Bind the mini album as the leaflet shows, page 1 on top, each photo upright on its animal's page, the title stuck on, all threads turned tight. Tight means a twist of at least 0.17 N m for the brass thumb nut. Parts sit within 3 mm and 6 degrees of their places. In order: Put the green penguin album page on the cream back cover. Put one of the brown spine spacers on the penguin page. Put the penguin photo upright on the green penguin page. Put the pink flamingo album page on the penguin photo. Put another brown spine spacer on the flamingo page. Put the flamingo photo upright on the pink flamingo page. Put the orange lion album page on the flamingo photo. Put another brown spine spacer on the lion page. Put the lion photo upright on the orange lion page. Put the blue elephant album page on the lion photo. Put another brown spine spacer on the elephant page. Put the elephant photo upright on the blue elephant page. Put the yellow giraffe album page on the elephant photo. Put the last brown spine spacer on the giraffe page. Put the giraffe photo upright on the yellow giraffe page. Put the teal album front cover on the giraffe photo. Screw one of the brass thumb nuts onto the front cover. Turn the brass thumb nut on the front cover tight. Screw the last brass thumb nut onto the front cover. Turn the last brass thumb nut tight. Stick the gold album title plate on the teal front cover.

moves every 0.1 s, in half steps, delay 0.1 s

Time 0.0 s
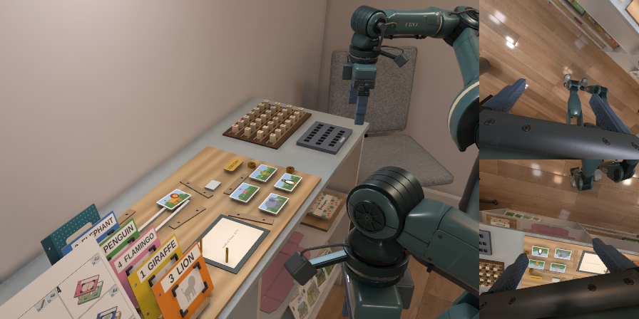C530 R572629536500600500494500400110e638585569 L539628359499600500506500600110e598586314

hold
R500506500 L500506500
R500520500e500520500 L500520500e500518500
R500536500e500536500 L500536500e500536500
R500546500e500544500 L500546500e500544500
R500548500e501546502 L500548500e499544498
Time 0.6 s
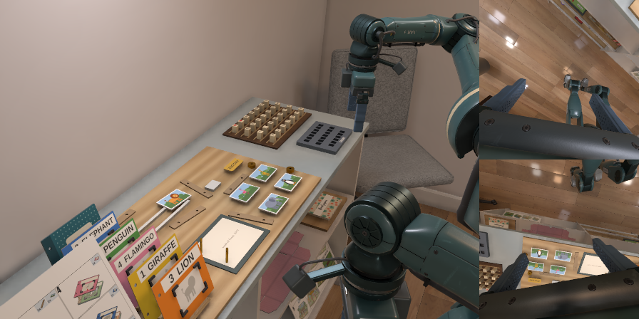C530 R572634536500600500494500400110e638589569 L539634359499600500506500600110e598590314

R500544500e499544503 L500542500e500542500
R500530500e499534498 L500530500e500536500
R500514500e501518497 L500516500e501524502
hold
hold
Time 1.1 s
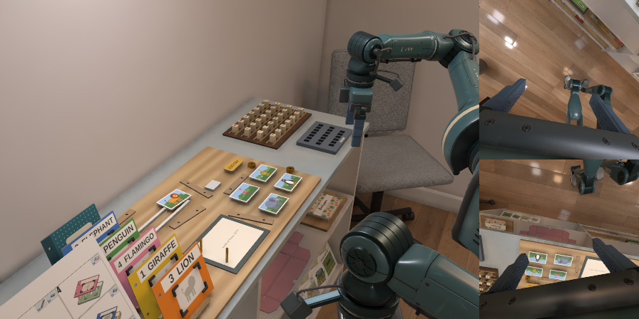C530 R572643536500600500494500400110e638599569 L539643359499600500506500600110e598600314

L500500500
hold
hold
B506497508
B517492524
B529486540
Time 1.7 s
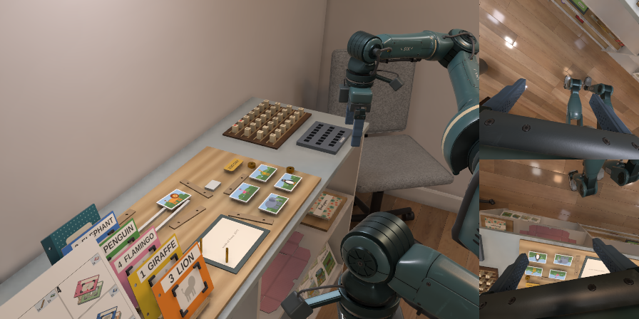C530 R571643536500600500495500400110e636599569 L539642359499600500505500600110e598600314

B538481553
B544479561
B547478565
B545479562
B538482554
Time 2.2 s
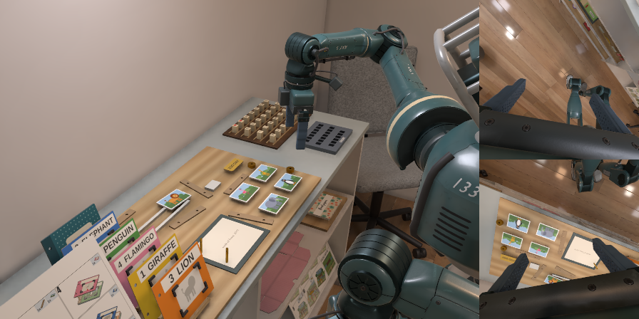C530 R531643529500600500515500401110e589599576 L536642350499600500485500599110e603600318

B529487541
B517492525
hold
hold
hold
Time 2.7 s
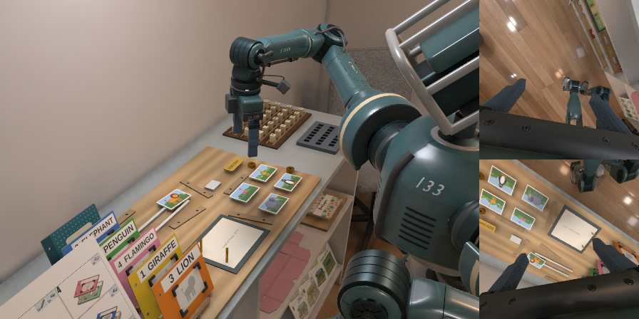C530 R506643521500600500528500404110e558599574 L535643343499600500472500596110e606600321

hold
hold
hold
hold
E492500
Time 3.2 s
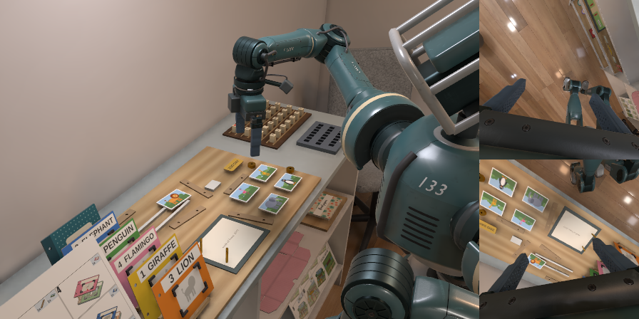C530 R507643521500600500528500404110e559599574 L535642344499600500472500596110e606600320

E479499
E471499
E476499
hold
hold
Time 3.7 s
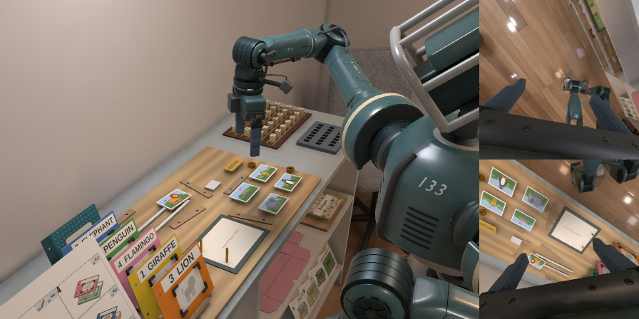C530 R507643521500600500528500404110e558599575 L535642344499600500472500596110e606600320

hold
hold
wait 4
R501502498498504499500
R501504496493508498500e503506503
R500508494488510495500e505506503
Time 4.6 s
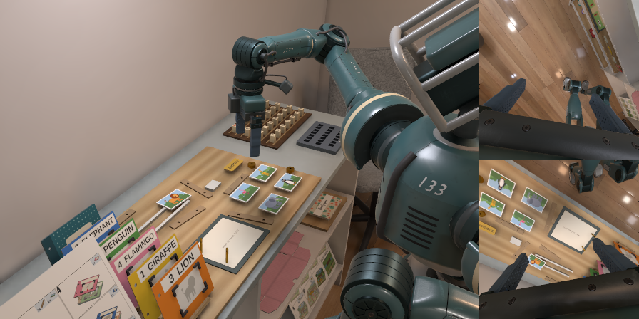C530 R507643521501600498526498403110e558599575 L535642344499600500472500596110e606600320

R502510491486514493500e505508505
R501510489483518492500e506512507
R500510485479520491500e508514506
R500512484476524488500e508516506
R499510480474528486500e508520508
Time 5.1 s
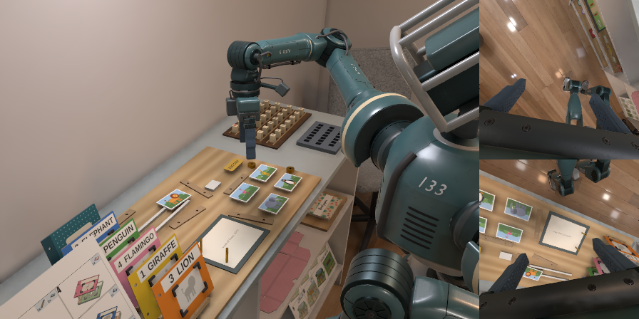C530 R507646517506598481509481402110e560602576 L535643344499600500472500596110e606600320

R496510476471532485500
R491510475468534482500e506524509
R489508474466536480500e504528507
R486506471465538476500e504528507
R481504470464538474500e499526504
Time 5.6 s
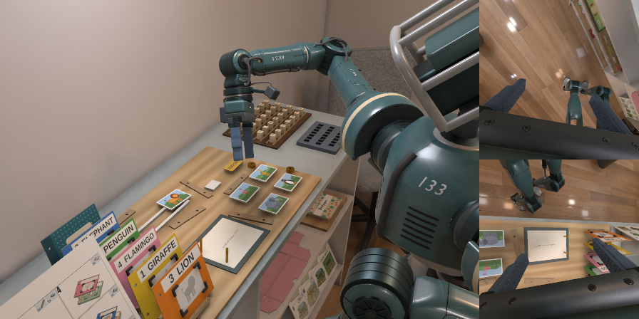C530 R505648511511586450473454415110e562608578 L535642344499600500472500596110e606600320

R476502471465540472500e499526504
R472500472465540470500e497526503
R468498475464540468500e497526503
R463500477465540464500e492528502
R459502478467540463500e490530503
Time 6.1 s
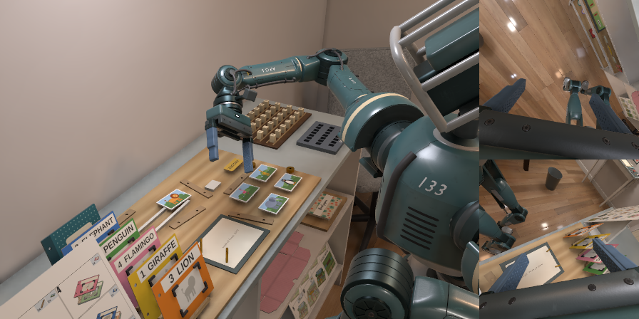C530 R498649503508560420431445452110e561616579 L535642344499600500472500596110e606600320

R456502483469540463500e490526501
R453504488471538460500e489516499
R452510490473536460500e487516499
R450512493475534461500e487518497
R451512497477532463500e485514498
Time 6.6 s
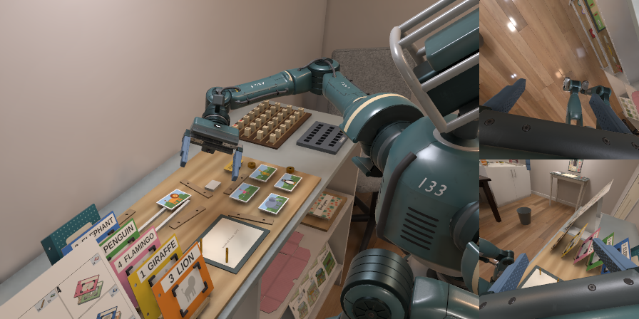C530 R485650499493534406405470496110e558622579 L535643344499600500472500596110e606600320

R454516498479532462500e484508496
R455518502480530464500e484506496
R455522504483528467500e484508496
R458522507488526470500
R465520507488522472500
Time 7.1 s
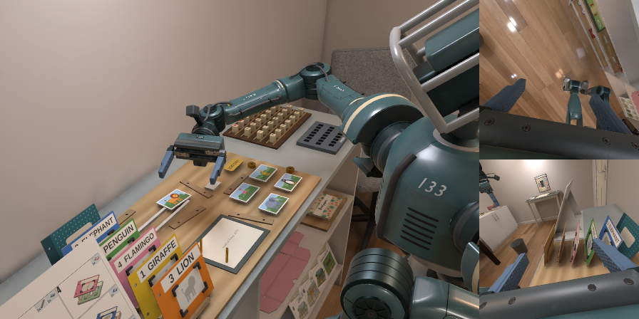C530 R472655499476522405404506526110e554625578 L535642344499600500472500596110e606600321

R469520508489520474500
R472520510492518477500
R475516509493516481500
R481514507494514485500e495496497
R485510506497510488500e496498499
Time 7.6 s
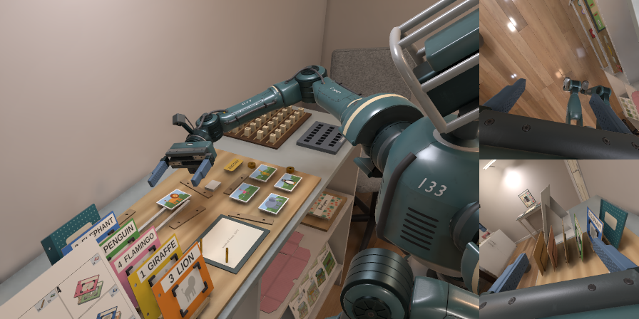C530 R464660501464520409413530540110e551627577 L535642344499600500472500596110e606600321

R491508505498506494500e498502499
R495504503499504498500e500504500
Re500500500
R500498500500500500500
hold
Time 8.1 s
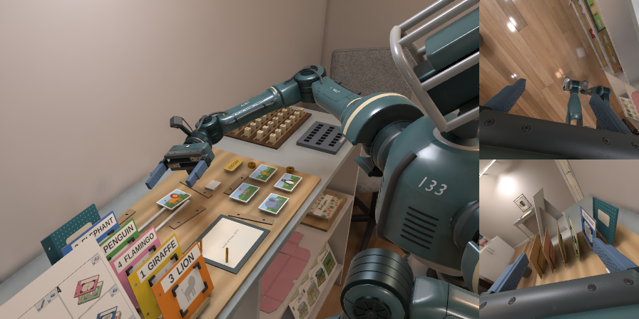C530 R462661502461520410417534544110e550627576 L535642344499600500472500596110e606600320

hold
R490504501500500500460
R477512498500500500460
R462522490500500500460
R450532483500500500460
R452538469500500500460
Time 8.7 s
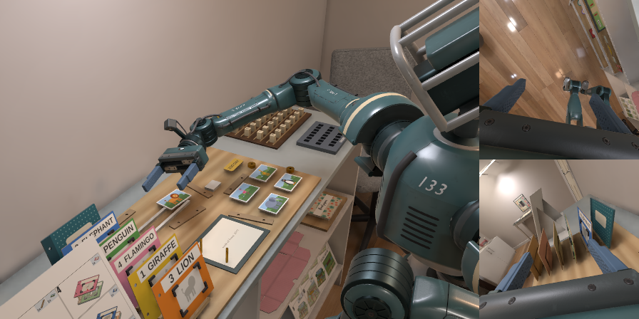C530 R457664502461520410417534543090e546630574 L535642344499600500472500596110e606600320

R464538460500500500460
R478528465500500500460
R489518476500500500467
R495508489
hold
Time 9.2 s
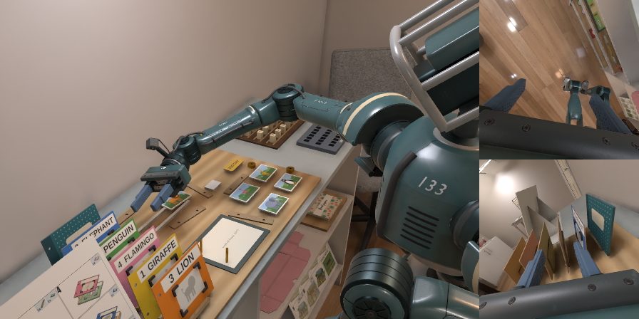C530 R448672493462520410416534543045e536637568 L535643344499600500472500596110e606600320

hold
R502500499
R499500498
R495504489
R489506476
R483508461500502500500
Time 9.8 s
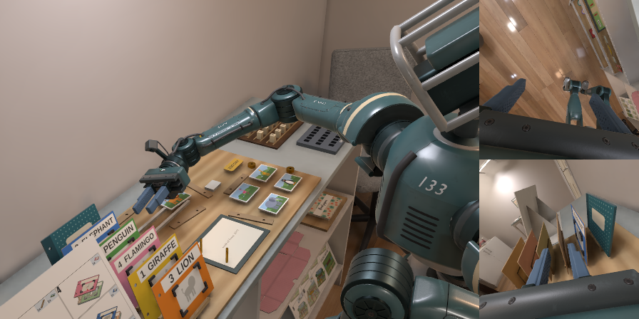C530 R448673492462520410416534543030e535638567 L535642344499600500472500596110e606600320

R480510456
R483510461
R488508470
R493502483
hold
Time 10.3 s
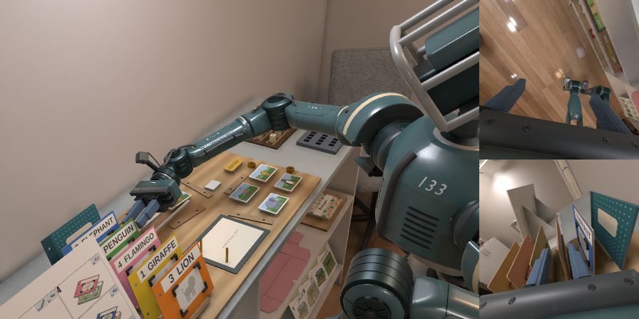C530 R443675481461520410417534543030e529642562 L535642344499600500472500596110e606600320

R500500500
R500500500500500500470
R500500500
hold
hold
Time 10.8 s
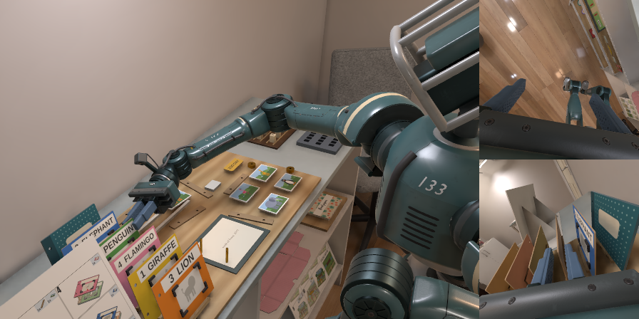C530 R443675481461520410417534544016e529642562 L535642344499600500472500596110e606600320

hold
hold
hold
hold
R497488503
R496474509
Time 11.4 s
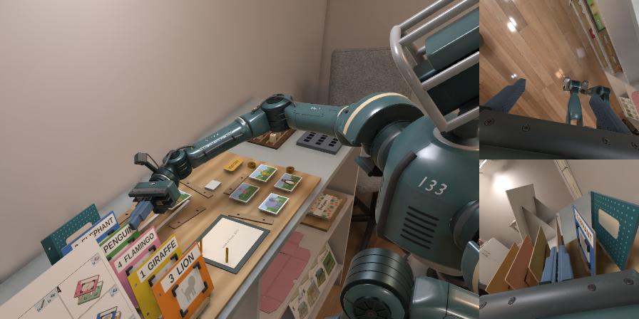C530 R443675481461520410417534544001e529642562 L535642344499600500472500596110e606600320

R499456525
R506446544
R522454575
R542468601
R553482612
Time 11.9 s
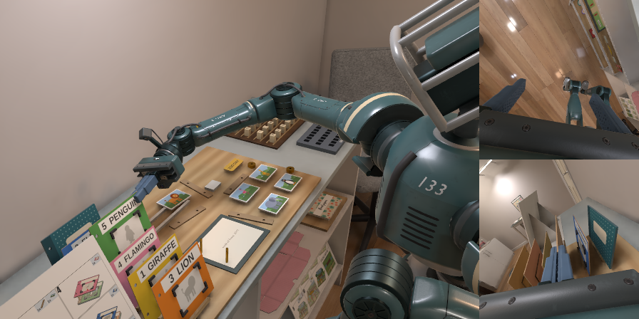C530 R446664494461520410417534544001e534636567 L535643344499600500472500596110e606600320

R557490611499498498500
R562500599499492488500
R568506581498486476500
R569516548495480458500
R571522518493476444500
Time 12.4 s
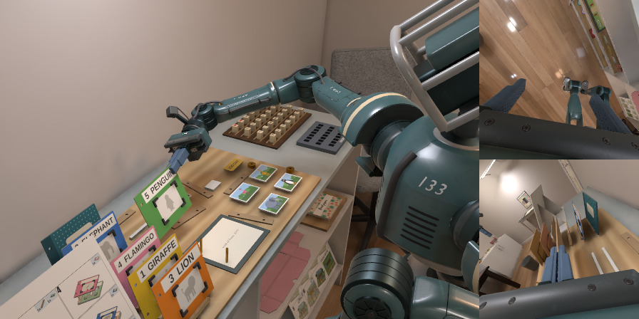C530 R463663521470524408419546538001e551627577 L535642344499600500472500596110e606600320

R569526502492478438500
R566526501489486437500
R564524499489500435500
R560522498489514437500
R552520500490526441500
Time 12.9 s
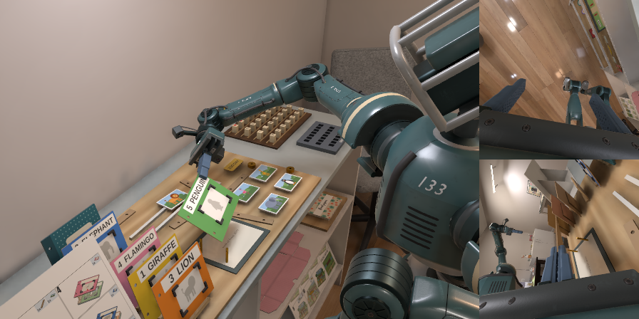C530 R482669522494523403457587524001e553626577 L535642344499600500472500596110e606600320

R546522502491534444500e552470515
R540530502493536450500
R536538503495532458500
R523540502498518471500
R508532500499506488500
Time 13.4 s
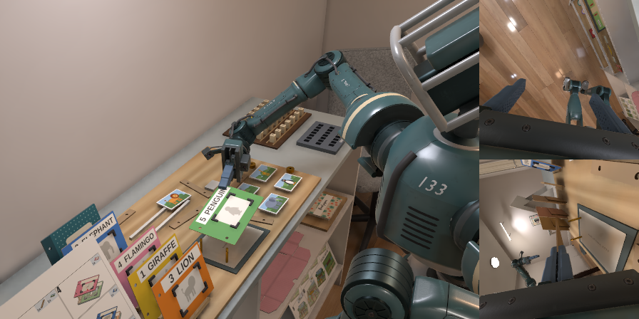C530 R493678522476523406509597522001e565618580 L535642344499600500472500596110e606600320

R502518499
R500506500
hold
R500500500
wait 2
R500500500500502500500e507506502
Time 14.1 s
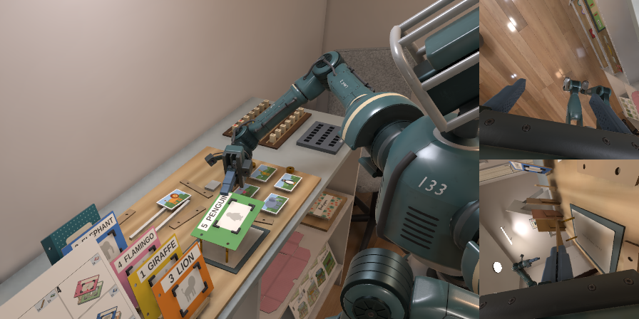C530 R493681522476524406511597521001e564619580 L535642344499600500472500596110e606600320

Re511510503
R500498500e509516504
Re511514503
hold
hold
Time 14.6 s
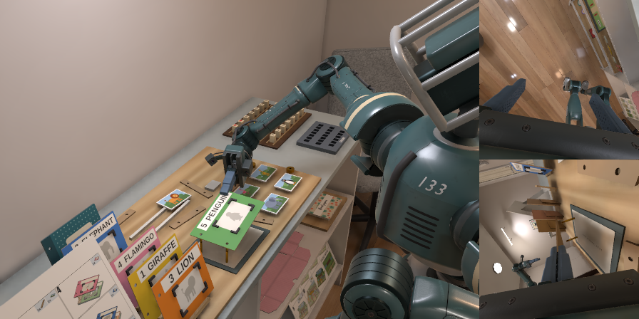C530 R493681522475524406512597521001e566622581 L535643344499600500472500596110e606600320

Re505508503
hold
hold
hold
R500502500
R500504500
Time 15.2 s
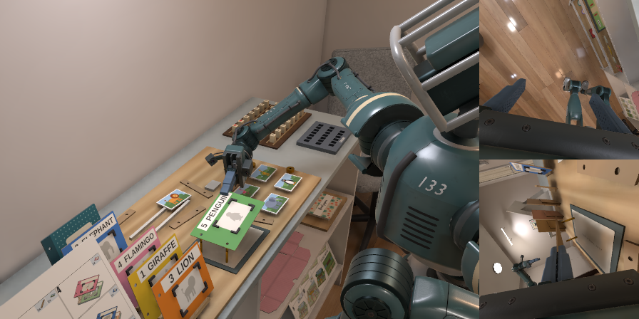C530 R493681522475524406512597521001e567623581 L535642344499600500472500596110e606600320

R498508501
R498510501501500502500
R500510500
R500510500
R500510500
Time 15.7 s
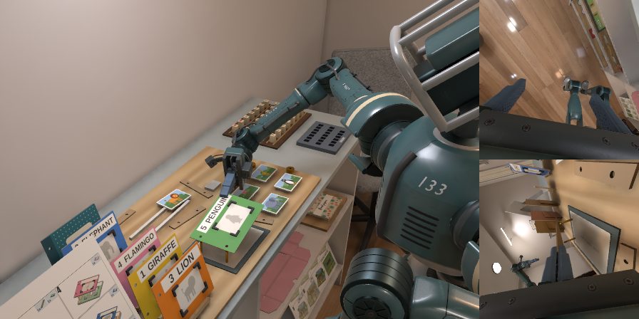C530 R493683522475524406511597522001e566623581 L535642344499600500472500596110e606600320

R500510500
R500510500
R500510500
R500510500
R500512500
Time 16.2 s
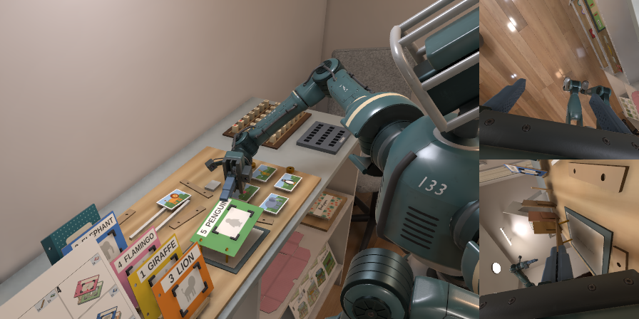C530 R493686522475524406511597522001e564624580 L535642344499600500472500596110e606600320

R499512498503500497500
R499510496509500495500
R499504498509500495500
R498502501
hold
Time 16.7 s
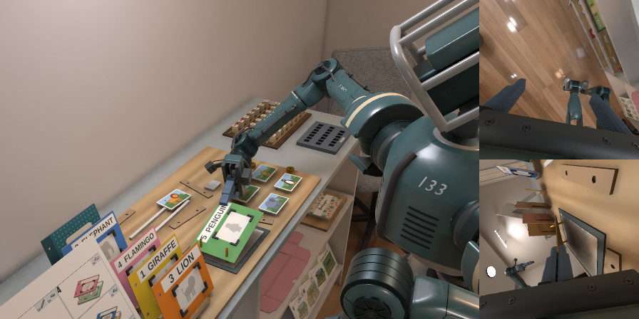C530 R493688522476529407513596526001e563624580 L535642344499600500472500596110e606600320

R500500500
R500500500500500500540
R500500500500500500540
R500500500500500500540
R500500500500500500540
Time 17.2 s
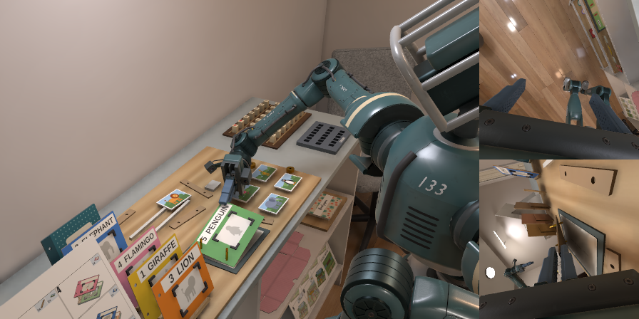C530 R493689522476529407514595527012e563624580 L535642344499600500472500596110e606600320

R500500500500500500540
R500500500500500500540
R500500500500500500540
R500500500500500500540
R500500500500500500535
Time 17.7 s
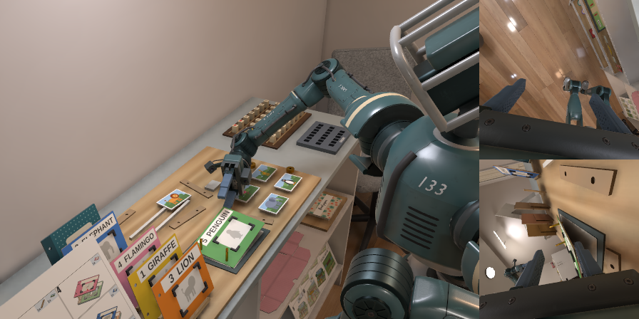C530 R493689522476529407514595527057e563624580 L535642344499600500472500596110e606600320

hold
hold
hold
hold
R503498505
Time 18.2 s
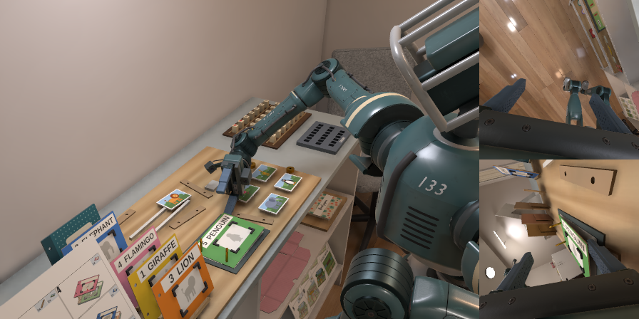C530 R493689522476529407514595527092e563624580 L535642344499600500472500596110e606600320

R508498512
R512498520
R513494524
R511476526502498499500
R508452523
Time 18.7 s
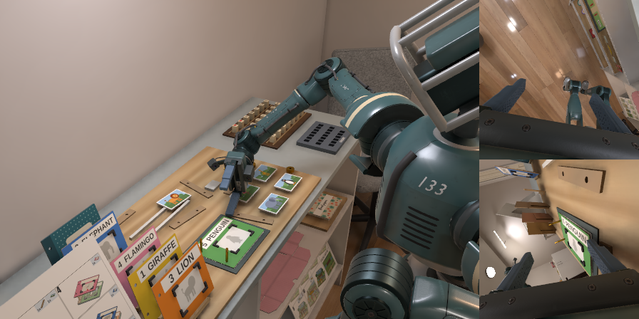C530 R495688526476529408514595527092e566623581 L535642344499600500472500596110e606600320

R490460534514488496500
R467490554533472491460
R452518567548472485460
R448530570555482481460
R453528563557498480460
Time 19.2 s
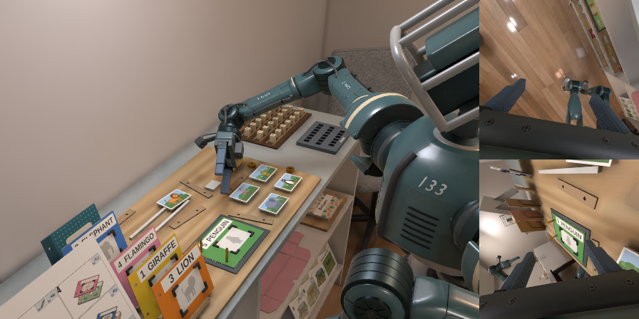C530 R490682538492551414514586549081e562622580 L535643344499600500472500596110e606600320

R456522553557516480462
R463516545555528483500
R468512542554534485500
R469508539555536487500
R471506539553536488500
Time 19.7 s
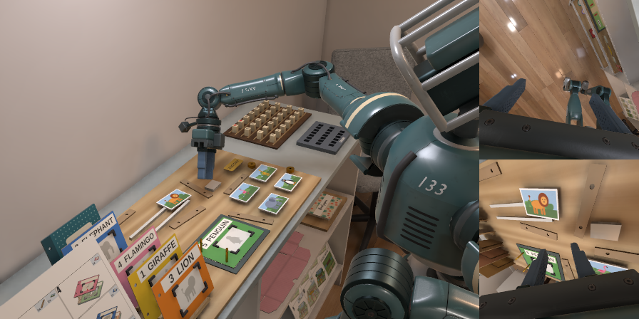C530 R479688553496588452538546580036e555624578 L535642344499600500472500596110e606600320

R474510540552536486500
R476518540550536486500
R483524529539528490500
R492528515519514495500
R500522506506504498500
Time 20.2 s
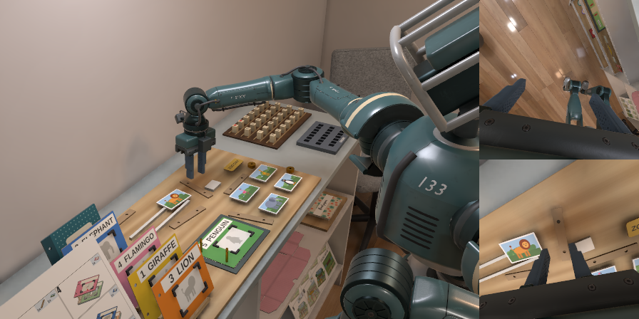C530 R473692563500600497567503574034e547627575 L535643344499600500472500596110e606600320

R501510502
hold
hold
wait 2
R502500499
hold
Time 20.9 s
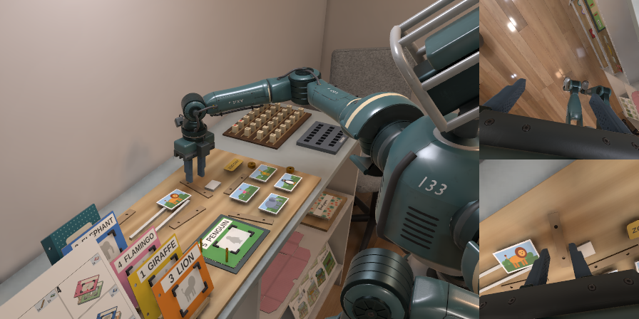C530 R472695564500600500568500573034e546628575 L535642344499600500472500596110e606600320

R502500499
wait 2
R500502500
R501512502
R501522502
R500528500
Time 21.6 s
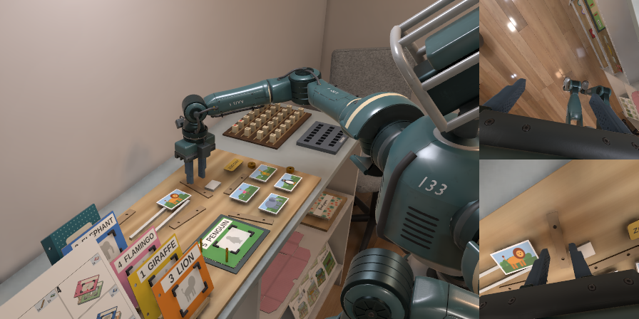C530 R473696564500600500568500573034e546628575 L535642344499600500472500596110e606600320

R500530500
R500528500
R500522500
R500512500
hold
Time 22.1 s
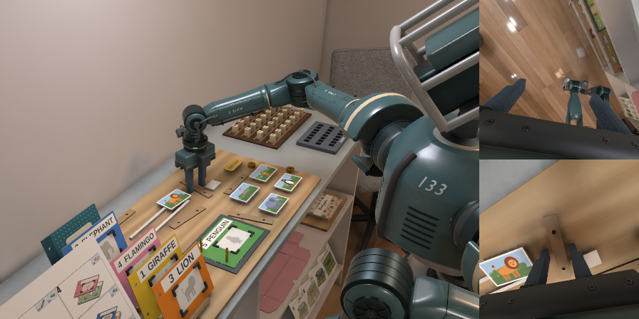C530 R473703564500600500568500573034e545629574 L535642344499600500472500596110e606600320

hold
R500500500502500499466
hold
hold
hold
hold
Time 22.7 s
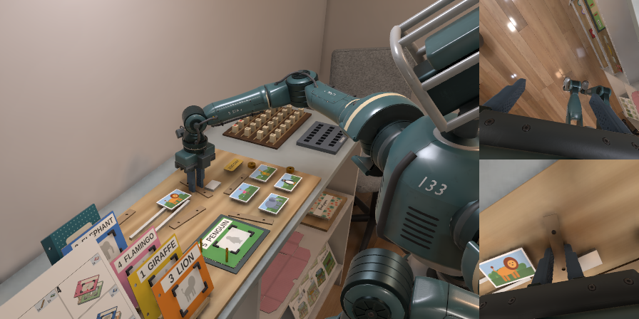C530 R473704564500600500568499573019e545629574 L535643344499600500472500596110e606600320

hold
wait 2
R501488502
R500472500
R501448496
R503432487
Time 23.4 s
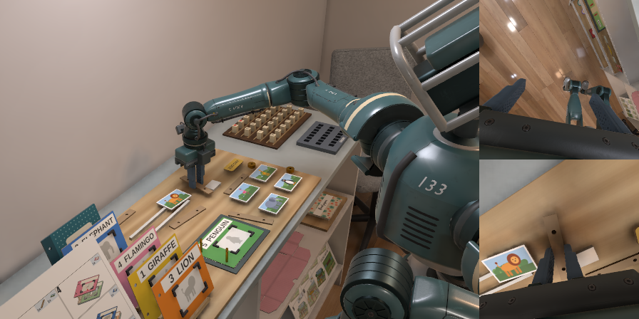C530 R473699564500600500568499573019e545629574 L535642344499600500472500596110e606600320

R510438452500496500500
R518454412500490500500
R522476390500488500500
R524492384498488501500
R528500381498488499500e470502487
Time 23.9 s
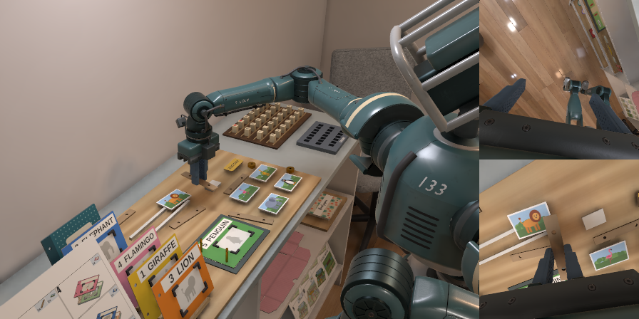C530 R477687544499600501563500578019e546627575 L535642344499600500472500596110e606600320

R527500379498488499500e462504481
R525498379499488498500e451506474
R526500381499488498500e448512469
R526498381498488501500
R525500386498488501500
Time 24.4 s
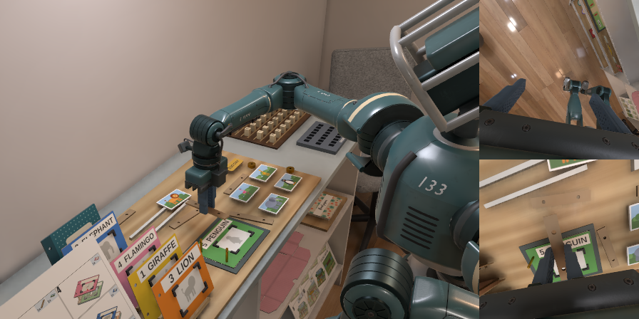C530 R484686511500600501553500585019e535629568 L535643344499600500472500596110e606600320

R522502399500488500500
R519506418499492498500
R512514451498496499500
R503520481498498501500
R500514494
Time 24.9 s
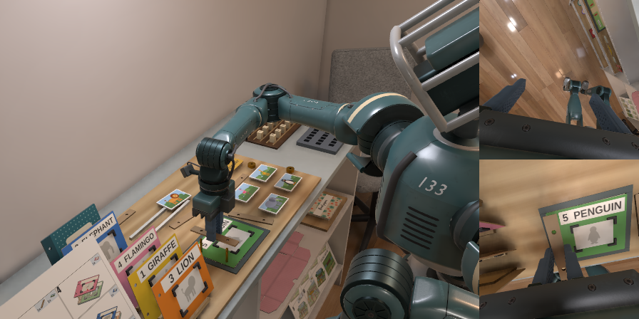C530 R489688489500600500547500588019e522633557 L535643344499600500472500596110e606600320

hold
hold
hold
R501502502
R498504501
R498508501502498499500
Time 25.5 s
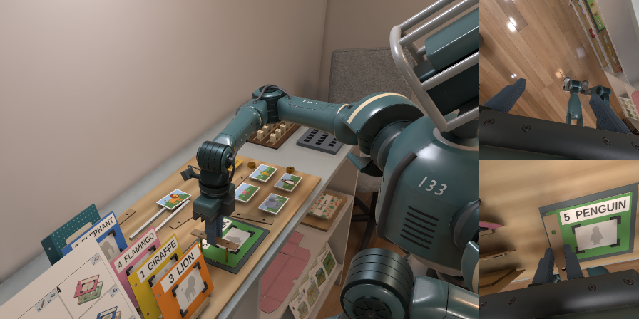C530 R489690489500600500547500588019e522634557 L535642344499600500472500596110e606600320

R500510500
R500510500
R498510501
R498510501
R500510500
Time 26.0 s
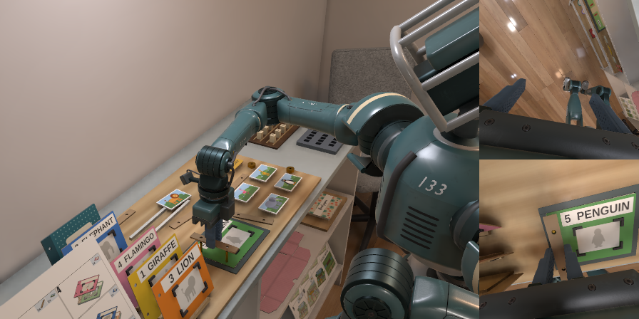C530 R489693489500600501546499589019e522635556 L535642344499600500472500596110e606600320

R500510500
R501508502
R500506500
hold
R499502498
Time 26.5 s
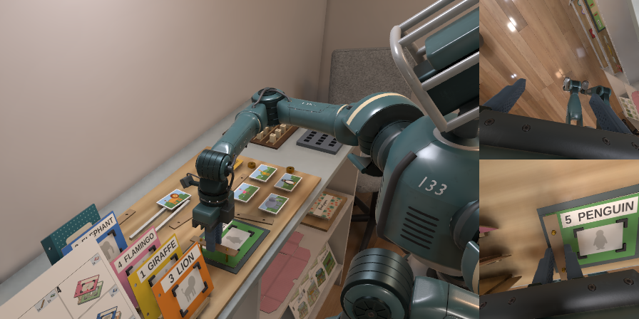C530 R489695489500600501546499589019e522635556 L535642344499600500472500596110e606600320

R501500498
hold
R502500501
R501502502
R501506502
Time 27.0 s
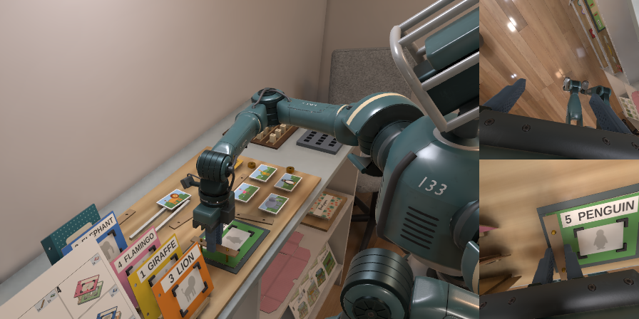C530 R489695489500600501546499589019e522636556 L535642344499600500472500596110e606600320

R500508500
R500510500
R500510500
R500510500
R500510500
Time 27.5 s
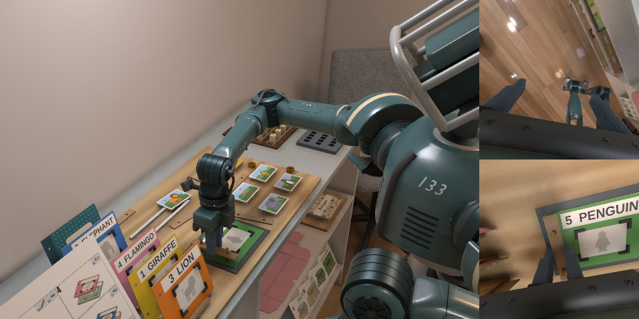C530 R489697489500600501546499589019e522636556 L535642344499600500472500596110e606600320

R500510500
R500510500
R500512500
R500512500
R500510500
